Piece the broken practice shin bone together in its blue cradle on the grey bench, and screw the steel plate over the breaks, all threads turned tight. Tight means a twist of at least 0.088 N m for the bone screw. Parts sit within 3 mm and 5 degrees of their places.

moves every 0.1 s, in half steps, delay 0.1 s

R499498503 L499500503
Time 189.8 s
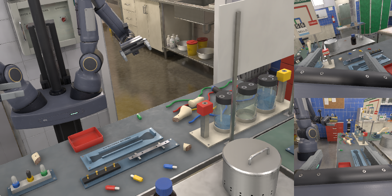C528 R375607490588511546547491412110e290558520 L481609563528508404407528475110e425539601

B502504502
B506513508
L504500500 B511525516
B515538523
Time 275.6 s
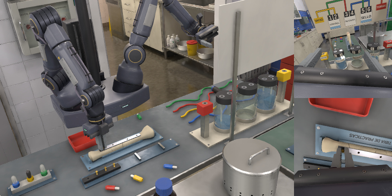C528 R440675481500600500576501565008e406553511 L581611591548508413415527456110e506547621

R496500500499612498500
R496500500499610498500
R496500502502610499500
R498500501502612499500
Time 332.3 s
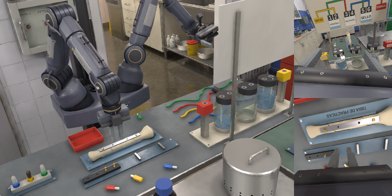C528 R458662475500600500591500542020e415552516 L581611591548508413415527456110e506547621

R466502448498390501500
R467504445500390500500
R468518449500396500500
R473538458500396500500
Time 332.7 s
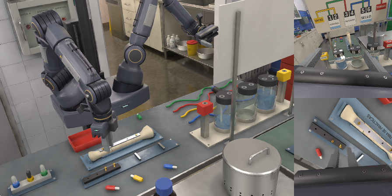C528 R450663462500600500521500598020e406556506 L581611591548508413415527456110e506547621

R482552471499410498500
R490556489499432498500
R495542498498458501500
R498520501498482501500
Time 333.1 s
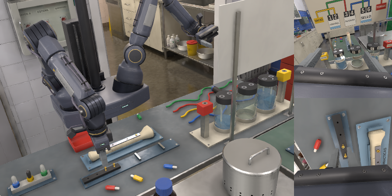C528 R446673455500600500456500590020e402563496 L580611591548508413415527456110e506547621

hold
hold
hold
R498506501
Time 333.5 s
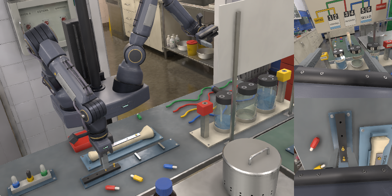C528 R446676455500600500449500586020e403564495 L580611591548508413415527456110e506547621

R498514501
R496514502
R496510502
hold
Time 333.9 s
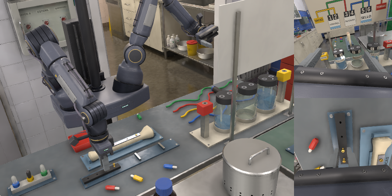C528 R446678455500600500449500586020e403565494 L580611591548508413415527456110e506547621

hold
hold
R500498500500500500480
hold
R500500500
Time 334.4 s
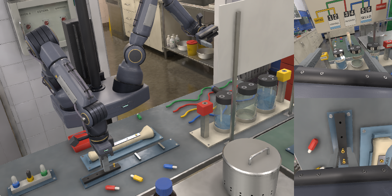C528 R446679455500600500449500586020e404566494 L580611591548508413415527456110e506547621

R498500501
hold
hold
R498488501500496500500
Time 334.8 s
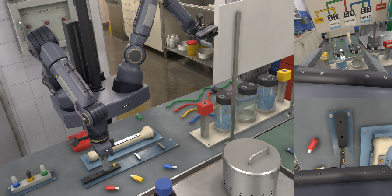C528 R446679455500600500449500586008e404566493 L580611591548508413415527456110e506547621

R498466501502490499500
R498450510502472499500
R500444527500442500500
R503456547500418500500
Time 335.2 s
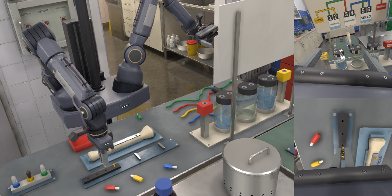C528 R446671456500600500437500577008e401563495 L580611591548508413415527456110e506547621

R504476563500404500500
R506494571500400500500
R505500575499398498500e486488513
R504500572499406498500
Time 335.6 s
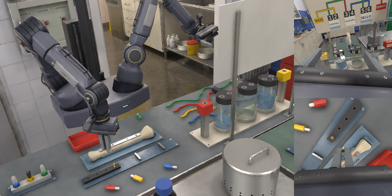C528 R447667468500600500403500526008e395559499 L580611591548508413415527456110e506547621

R504498567500416500500
R504504558500430500500
R503516547502446499500
R501520530502466499500
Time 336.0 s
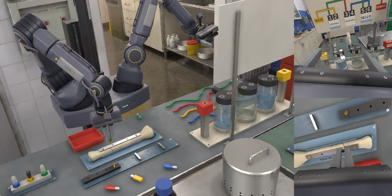C528 R449668484500600499409500459008e393557501 L580611591548508413415527456110e506547621

R500510513500486500500
hold
R496498502500500500500
hold
hold
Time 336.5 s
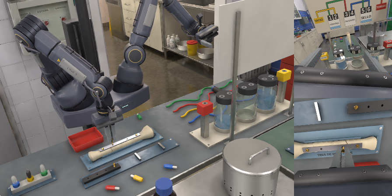C528 R449670486500600500414500449008e393558500 L580611591548508413415527456110e506547621

R498500501
R501502502
R501506502
R499508503
R496506502
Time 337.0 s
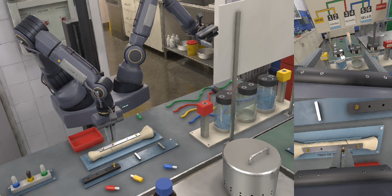C528 R450671487500600500414500449008e394558500 L580611591548508413415527456110e506547621

R498504501
R498504501
R498506501
R498508501
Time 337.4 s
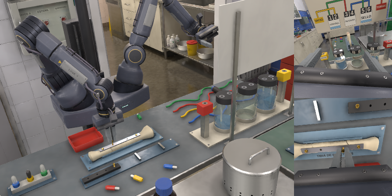C528 R450672487500600500414500449008e395559499 L580611591548508413415527456110e506547621

R498510501
R498510501
R498508501
R498506501
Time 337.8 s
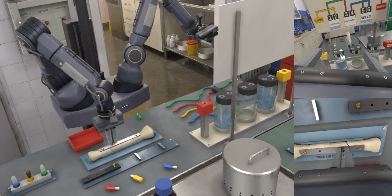C528 R450674487500600500414500449008e396560498 L580611591548508413415527456110e506547621

R498498501
hold
hold
hold
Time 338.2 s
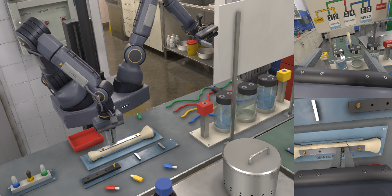C528 R450674487500600500414500449008e396560498 L581611591548508413415527456110e506547621

hold
hold
R498500501499546503500
R498500501499594503500
R498500501498610501500
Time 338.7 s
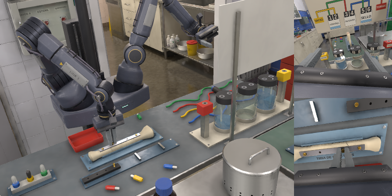C528 R450674487500600500408500461008e397559499 L580611591548508413415527456110e506547621

R498500501500610500500
R498500501500610500500
R498500501500612500500
R496500502498612501500
